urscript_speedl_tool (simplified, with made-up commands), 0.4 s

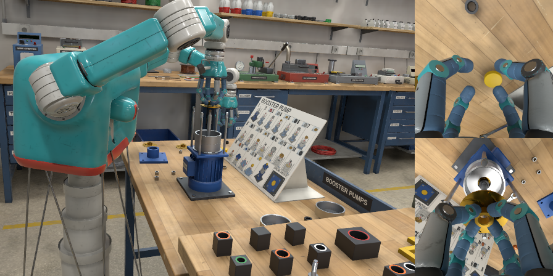R 25 203 1143, 0 100 0, -34 0 94, 15, tips 0 -14 122, 14 0 122, 0 15 122, -14 0 122. L 112 383 1613, 0 100 0, 94 0 34, 38, tips 0 26 123, 25 0 123, 0 -25 123, -26 0 123. Base. Camera 498, 2 27 96, 100 -7 0

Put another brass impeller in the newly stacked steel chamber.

right: speedl(in_tool([0.000, 0.000, 0.000, 0.00, 0.00, 0.00]), a=5)
right: rq_move(254)
right: set_thumb([0.000, 0.000, 0.000])
right: set_index([0.000, 0.000, 0.000])
right: set_middle([0.000, 0.000, 0.000])
right: set_ring([0.000, 0.000, 0.000])
left: speedl(in_tool([0.137, 0.079, 0.138, 0.00, 0.00, 0.00]), a=5)
left: rq_move(178)
left: set_thumb([0.000, 0.000, 0.000])
left: set_index([0.000, 0.000, 0.000])
left: set_middle([0.000, 0.000, 0.000])
left: set_ring([0.000, 0.000, 0.000])
set_base([0.000, 0.000, 0.000])
